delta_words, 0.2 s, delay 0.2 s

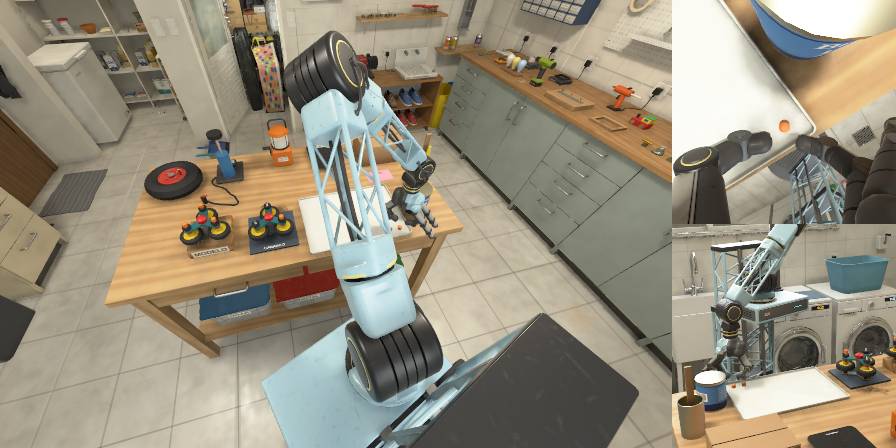R 263 786 682, 0 100 0, 90 0 -43, 28, tips 0 -26 158, 30 125 157, 0 24 160, -30 125 157. Camera 1712, 0 76 65, 100 0 0

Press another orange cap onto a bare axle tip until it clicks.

R right 1 down 31 tipaway 0 close 1t500500500i500500500m500500500r500500500
